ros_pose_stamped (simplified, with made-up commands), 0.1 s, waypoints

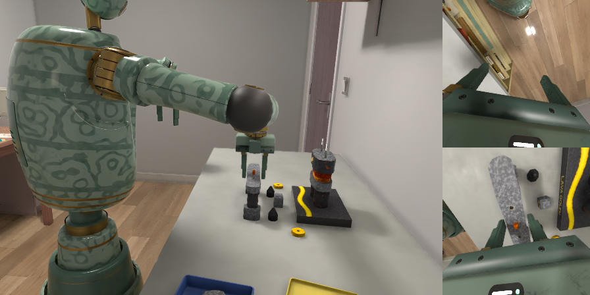R 431 -292 100, 0 0 -100, 76 -65 0, 46. L 382 220 183, 0 0 -100, -15 99 0, 110. Base. Camera -146 -972 422, 54 80 -26, 83 -55 2
right_pose: {position: {x: 0.4308, y: -0.2920, z: 0.0995}, orientation: {x: 0.908, y: 0.419, z: 0.002, w: 0.001}}
right_gripper: {position: 0.0463}
left_pose: {position: {x: 0.3820, y: 0.2196, z: 0.1834}, orientation: {x: -0.074, y: 0.997, z: -0.001, w: 0.001}}
left_gripper: {position: 0.1100}
base: {forward: 0.0000, left: 0.0000, turn_left: 0.000}

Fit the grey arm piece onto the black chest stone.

right_pose: {position: {x: 0.4310, y: -0.2917, z: 0.0997}, orientation: {x: 0.908, y: 0.419, z: 0.003, w: 0.001}}
right_gripper: {position: 0.0355}
left_pose: {position: {x: 0.3817, y: 0.2199, z: 0.1832}, orientation: {x: -0.067, y: 0.998, z: 0.000, w: 0.001}}
base: {forward: 0.0005, left: 0.0005, turn_left: 0.000}
